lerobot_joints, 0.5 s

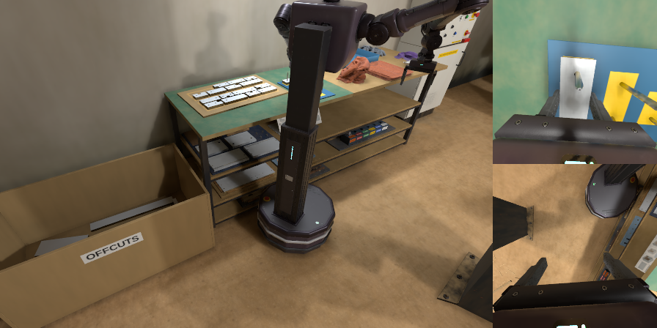R joints 15 119 -30 131 -61 13 123, 302 -413 1092, 0 0 -100, 0 100 0, 110. L joints 40 3 17 44 51 -79 89, 583 375 869, 0 0 -100, -42 -91 0, 54. Torso joints 866. Base. Camera -1300 -498 1635, 65 46 -61, 57 -82 0
{"right_j1.pos": 14.7, "right_j2.pos": 119.4, "right_j3.pos": -30.5, "right_j4.pos": 131.0, "right_j5.pos": -61.2, "right_j6.pos": 12.8, "right_j7.pos": 122.7, "right_grip.pos": 100, "left_j1.pos": 39.6, "left_j2.pos": 2.6, "left_j3.pos": 17.3, "left_j4.pos": 44.2, "left_j5.pos": 51.5, "left_j6.pos": -78.6, "left_j7.pos": 88.9, "left_grip.pos": 49, "t1.pos": 865.6, "forward.pos": 0.0, "left.pos": 0.0, "turn_left.pos": 0.0}

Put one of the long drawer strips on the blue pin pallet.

{"right_j1.pos": 14.7, "right_j2.pos": 119.4, "right_j3.pos": -30.5, "right_j4.pos": 131.0, "right_j5.pos": -61.2, "right_j6.pos": 12.8, "right_j7.pos": 122.7, "right_grip.pos": 100, "left_j1.pos": 39.9, "left_j2.pos": 2.5, "left_j3.pos": 17.9, "left_j4.pos": 43.3, "left_j5.pos": 50.7, "left_j6.pos": -77.7, "left_j7.pos": 89.3, "left_grip.pos": 63, "t1.pos": 865.6, "forward.pos": -0.2, "left.pos": 0.0, "turn_left.pos": 0.0}
